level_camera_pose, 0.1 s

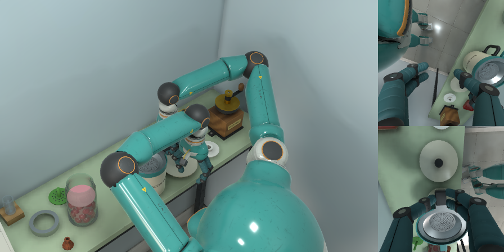R 16 1340 1303, 2 100 -2, 68 -2 -73, 15, tips 0 -17 145, 12 15 146, -12 16 146. L 91 1260 1121, 0 100 0, -88 0 47, 49, tips 0 34 145, 12 -32 146, -12 -33 147. Base. Camera 1477, 5 69 72, 100 -7 0
R504835576502600498568498427015t500500500i500500500m500500500 L523815530500600500412500547049t500500500i500500500m500500500 B500500500

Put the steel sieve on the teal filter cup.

R504837576500600497569498427001t500527485i500478490m500478490 L523815530500600500412500547050
